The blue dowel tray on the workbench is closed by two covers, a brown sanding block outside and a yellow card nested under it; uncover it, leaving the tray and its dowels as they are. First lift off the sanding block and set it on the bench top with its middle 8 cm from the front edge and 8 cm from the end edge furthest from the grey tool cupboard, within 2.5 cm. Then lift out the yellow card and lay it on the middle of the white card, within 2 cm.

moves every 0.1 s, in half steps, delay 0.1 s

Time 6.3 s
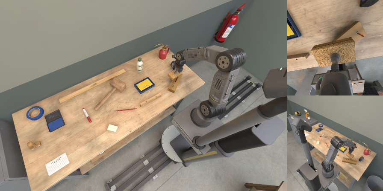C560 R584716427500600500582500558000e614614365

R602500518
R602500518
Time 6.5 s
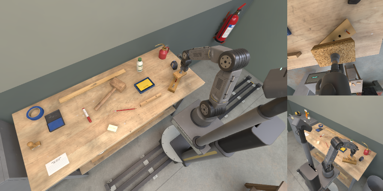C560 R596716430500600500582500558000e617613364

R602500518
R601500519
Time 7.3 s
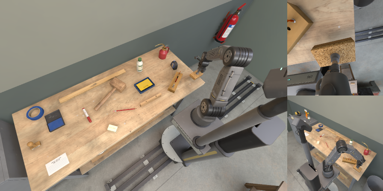C560 R634728437500600500582500558000e627616373

R504568501
R501550498
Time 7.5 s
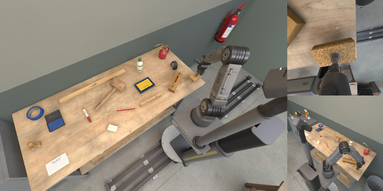C560 R636736437500600500582500558000e629620379

R498534499
R498522499
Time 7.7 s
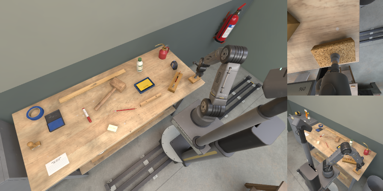C560 R636741437500600500582500558000e629622383

R500516500
hold
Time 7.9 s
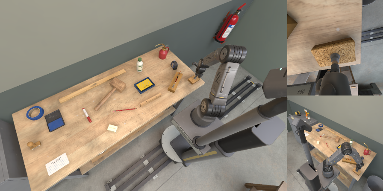C560 R635744437500600500582500558000e629624385

hold
R500504500500498500530
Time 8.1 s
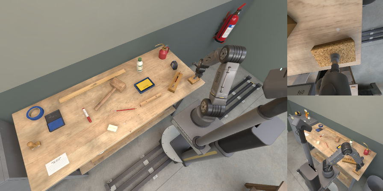C560 R635744437500600500582500558000e630624385

hold
hold
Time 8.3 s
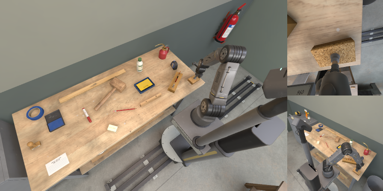C560 R636744437500600500581500558000e630624385

hold
hold
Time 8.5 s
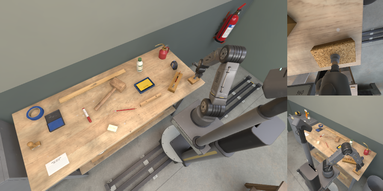C560 R636744437500600500581500558040e630624386

hold
R500500500
hold
R500496500
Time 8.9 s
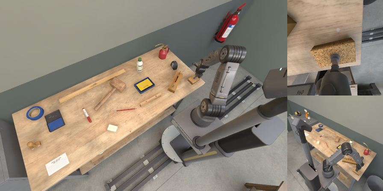C560 R636744437500600500581500559040e630624386

R500486500
R500474500
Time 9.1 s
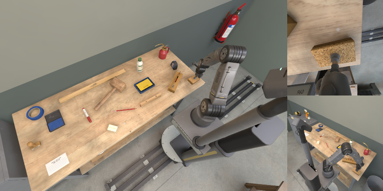C560 R636743437500600500581500559040e630624385

R500458500
R500446500
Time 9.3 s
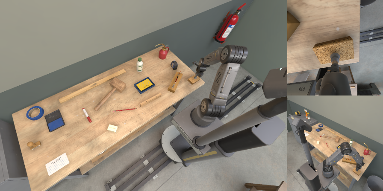C560 R636740437500600500581500559040e629622383

R500454500
R500468500
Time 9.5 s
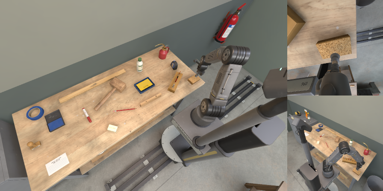C560 R635734437500600500581500559040e629620379

R500484500
R500494500
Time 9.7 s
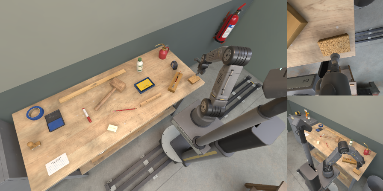C560 R635731437500600500581500559040e629618377

hold
hold
R488490499
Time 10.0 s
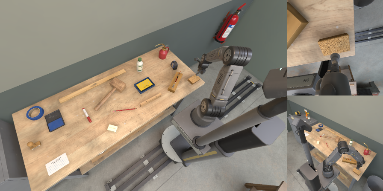C560 R635730437500600500581500559040e629618376

R471478495
R444468490
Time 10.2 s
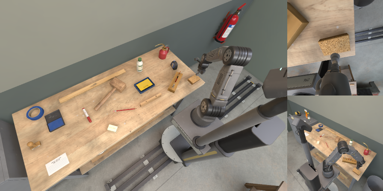C560 R635730437500600500581500559040e628618376

R424464487
R409472484
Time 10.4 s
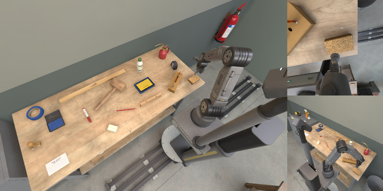C560 R629726436500600500581500559040e626616372

R401484482
R398494482
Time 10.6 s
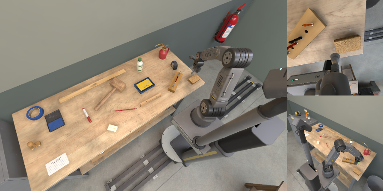C560 R619723434500600500581500559040e623615369

R395500483
R395500483
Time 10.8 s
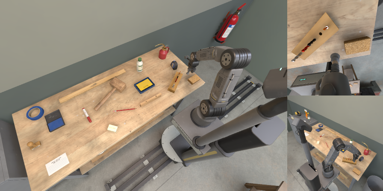C560 R607722432500600500581500559040e620614368

R396500481
R398500482
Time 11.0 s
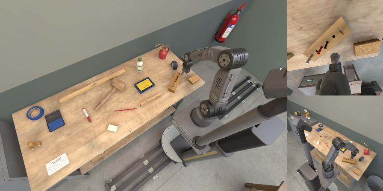C560 R596722430500600500581500559040e617615368

R398500482
R396500481
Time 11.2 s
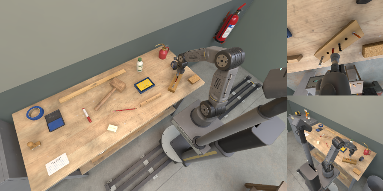C560 R584722428500600500581500559040e613615368

R396500481
R397500484
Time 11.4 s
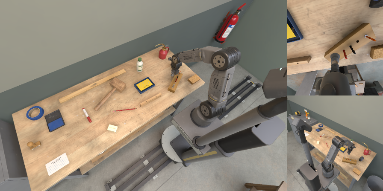C560 R573722425500600500581500559040e609616369

R398500482
R396500481
